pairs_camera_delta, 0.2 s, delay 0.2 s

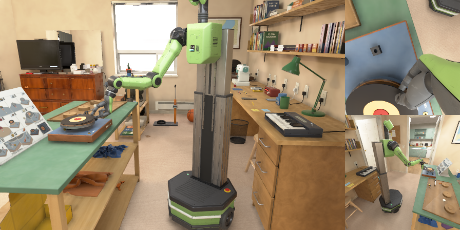R -444 1 1352, -78 53 -33, 37 82 44, 0, tips 16 37 124, 16 58 125, 7 45 63, -10 43 56. Base. Camera 475, 0 -96 -27

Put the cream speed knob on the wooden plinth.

position x=+21 y=-12 z=+10 rotation rx=+0.0 ry=-0.5 rz=-0.2 thumb thumb_x=+0 thumb_y=-1 thumb_z=+0 index index_x=+0 index_y=+2 index_z=+1 middle middle_x=+0 middle_y=+0 middle_z=+2 ring ring_x=+0 ring_y=-1 ring_z=+2
